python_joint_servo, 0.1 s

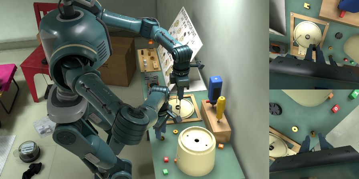R joints 87 62 -116 127 -109 69 -73, 329 -243 844, 0 0 -100, -61 -79 0, 30. L joints 73 -6 -79 73 70 -97 75, 434 -108 920, 0 1 -100, -1 -100 -1, 12. Torso joints 408. Base. Camera 217 -1039 1734, 2 78 -63, 99 -8 -7
right.servo_j([1.522, 1.080, -2.019, 2.216, -1.905, 1.203, -1.280])
right.gripper.move(0.030)
left.servo_j([1.279, -0.111, -1.378, 1.266, 1.221, -1.701, 1.313])
left.gripper.move(0.012)
torso.move(0.408)
base.move(0.000, 0.000, 0.000)

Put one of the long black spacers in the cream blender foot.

left.servo_j([1.271, -0.111, -1.384, 1.263, 1.214, -1.692, 1.311])
left.gripper.move(0.000)
